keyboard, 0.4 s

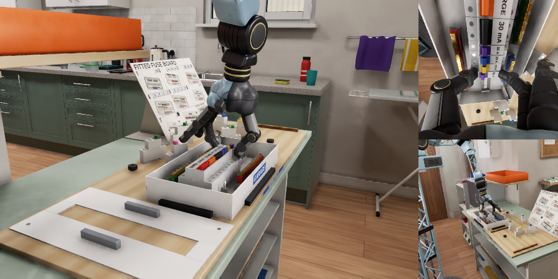R 49 259 814, -8 98 19, -90 -15 42, 39, tips 0 -32 175, 30 108 170, 0 30 177, -30 95 176. Camera 352, 1 29 96, 100 -2 0

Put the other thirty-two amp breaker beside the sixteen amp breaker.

> a2 f12 w1 k1 l1 x15
